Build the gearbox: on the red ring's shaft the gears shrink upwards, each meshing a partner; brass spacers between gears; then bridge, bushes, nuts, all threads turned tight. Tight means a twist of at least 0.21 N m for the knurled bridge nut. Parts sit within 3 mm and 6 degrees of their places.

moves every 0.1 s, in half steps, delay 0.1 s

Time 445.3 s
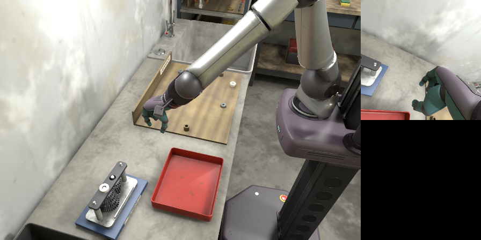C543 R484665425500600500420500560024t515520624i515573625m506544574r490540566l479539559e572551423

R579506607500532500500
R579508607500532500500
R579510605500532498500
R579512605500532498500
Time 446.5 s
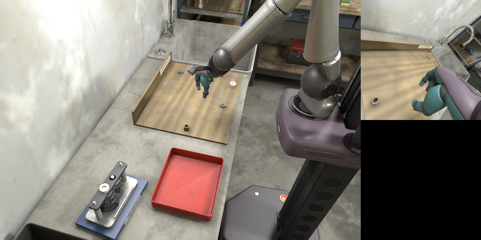C543 R526672482500600499468500595024t515520624i515573625m506544574r490540566l479539559e579547433

R577522603502532500500
R577524603502532498500
R577524603500530498500
R579526603500530500500e449528541
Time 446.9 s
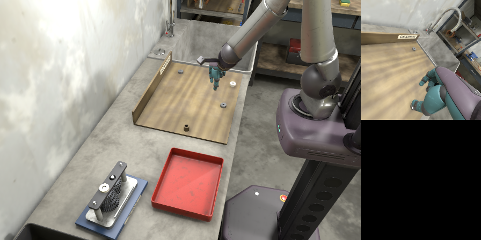C543 R539676501500600500488500599024t515520624i515573625m506544574r490540566l479539559e572550437

R577528603500530500500
R577532601502530500500
R575534599502530500500
R570538594502528500500
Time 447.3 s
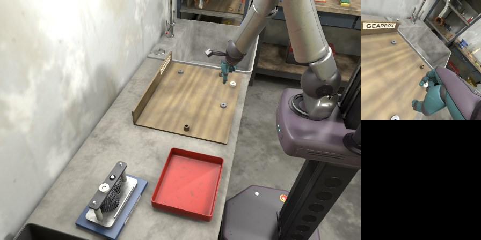C543 R553682520500600500506500600024t515520624i515573625m506544574r490540566l479539559e561558446

R564538584500526500500
R553540569500516500500
R542540555500508500500
R528540536
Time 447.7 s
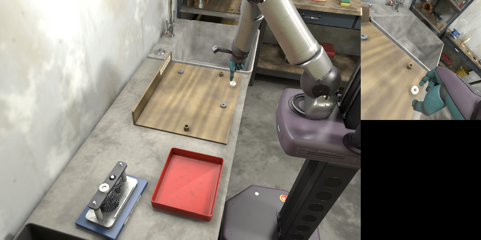C543 R564689535500600499520501598024t515520624i515573625m506544574r490540566l479539559e550569456

R518534523
R509520511e449560485
Re473532488
Re489512491
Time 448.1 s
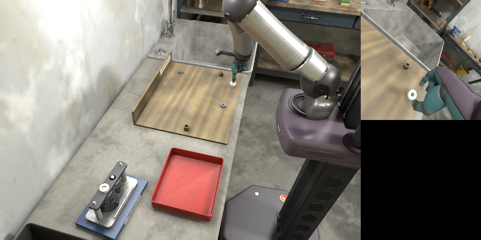C543 R567695539500600499520501598024t515520624i515573625m506544574r490540566l479539559e541580455

Re498502498
Re500500500
Re500500500
Re500500500
Re500500500
R502500500
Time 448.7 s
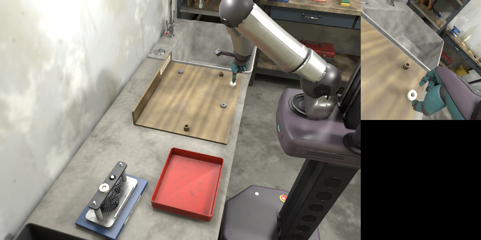C543 R567695539500600500521500598024t515520624i515573625m506544574r490540566l479539559e540580454

R502506498
R500512498
R500524498
R502532500
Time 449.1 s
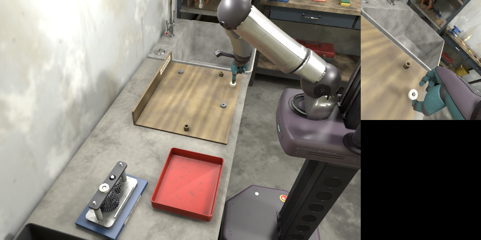C543 R567697539500600500521500598024t515520624i515573625m506544574r490540566l479539559e538584454

R502532500
R502524500
R502516500
R502512500
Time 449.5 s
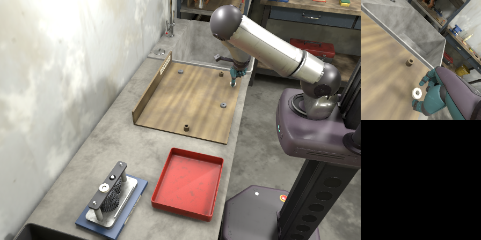C543 R567702539500600500521500598024t515520624i515573625m506544574r490540566l479539559e534591454

hold
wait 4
R502500498
R502502496
hold
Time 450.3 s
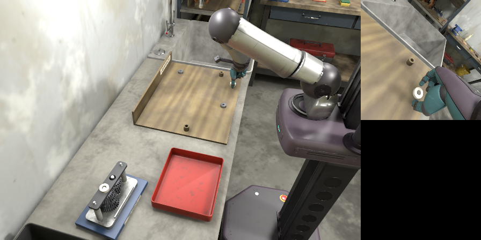C543 R567703539500600500521500598024t515520624i515573625m506544574r490540566l479539559e533593453

hold
hold
Rt500505500i500496500
R502498502
Rt500505500i500496500
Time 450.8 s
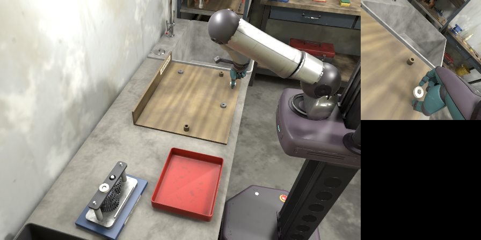C543 R567703538500600500521500598020t515522624i515571625m507544574r490540566l479539559e533593453

Rt500504500i500496500
Rt500504500
Rt500504500i500496500
Rt500501500i500499500
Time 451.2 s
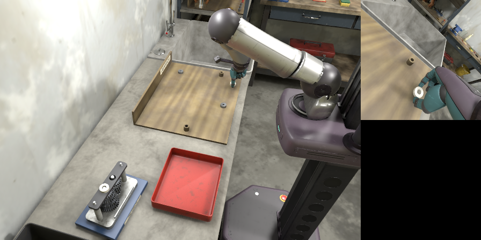C543 R567703539500600500521500598014t515527624i515568625m507544574r490540566l479539559e533593453

Rt500504499i500495499m500500499r500500499l500500499
Rt501509498i501491498m500500497r500500497l500500497
Rt501511497i502489497l501500497
Rm500500497r500500497
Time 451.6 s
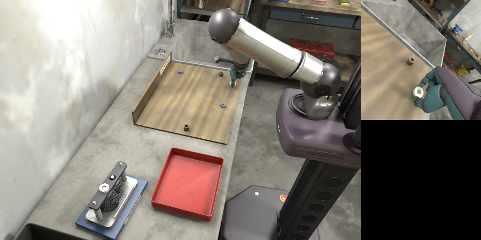C543 R567703539500600500521500598012t515528624i516566625m507544572r490540563l479539557e533593453

R502492500t501512497i501489497m500500497r500500497l501501498
R502486500m500500497l501500498
R502476500m500500497r500500497l500500498e512474495
R502468500e520462497
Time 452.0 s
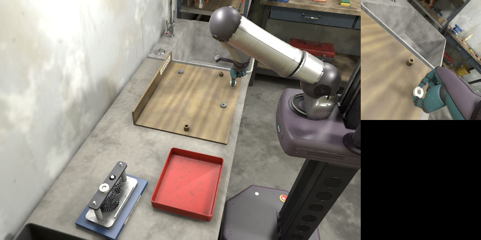C543 R567701539500600500521500598012t515528624i515566625m507544568r490540560l479539555e535590453

R502460500m500500497r500501497l500500498e532444502
R502456500e542432505
R502468500m500500497r500501498l500501498e532450504
Re518474503
